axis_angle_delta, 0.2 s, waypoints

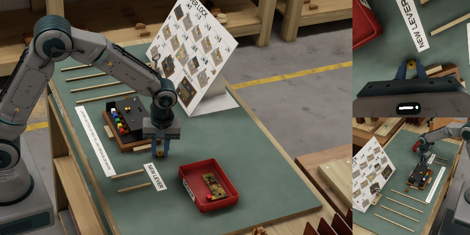R 512 -115 911, -1 1 -100, -92 39 1, 25. Base. Camera -87 -1337 2104, 37 70 -61, 90 -43 6

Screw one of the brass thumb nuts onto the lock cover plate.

position: 0.0 0.0 0.4; gripper: 1.6
base: 0.0 0.0 0.0
